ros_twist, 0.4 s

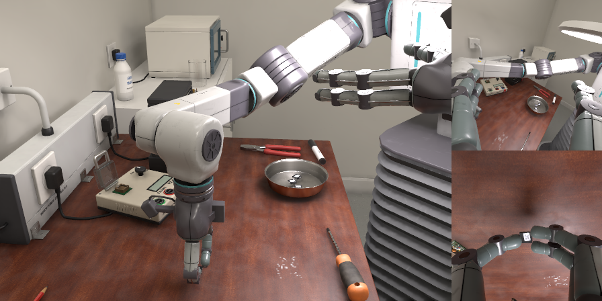R 748 -100 38, 0 0 -100, -69 -72 0, 11, tips 0 -15 129, 12 13 130, -12 13 131. L 588 70 384, -19 -98 -7, -97 17 20, 126, tips 0 75 145, 12 -74 147, -12 -74 147. Camera 1053 354 508, -57 -71 -42, -78 63 -1

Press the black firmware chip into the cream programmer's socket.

right_twist: {linear: {x: -0.011, y: -0.100, z: 0.066}, angular: {x: -0.01, y: 0.00, z: -0.12}}
right_gripper: {position: 0.000}
right_thumb: {thumb_x: 0.000, thumb_y: 0.000, thumb_z: 0.000}
right_index: {index_x: 0.000, index_y: 0.000, index_z: 0.000}
right_middle: {middle_x: 0.000, middle_y: 0.000, middle_z: 0.000}
left_twist: {linear: {x: 0.000, y: 0.000, z: 0.000}, angular: {x: 0.00, y: 0.00, z: 0.00}}
left_gripper: {position: 0.126}
left_thumb: {thumb_x: 0.000, thumb_y: 0.000, thumb_z: 0.000}
left_index: {index_x: 0.000, index_y: 0.000, index_z: 0.000}
left_middle: {middle_x: 0.000, middle_y: 0.000, middle_z: 0.000}
